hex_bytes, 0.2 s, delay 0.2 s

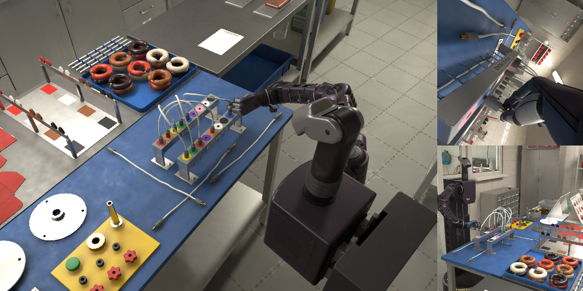R 44 930 1073, -86 25 45, -46 1 -89, 0, tips 12 33 106, 20 45 106, 5 40 106, -8 34 52, -17 33 47. Base. Camera 1077, 0 73 68, 100 0 0

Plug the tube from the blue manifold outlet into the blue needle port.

84680180A800800800FEF80080080080080080080080080080180C7F47FB80D7F1800800800
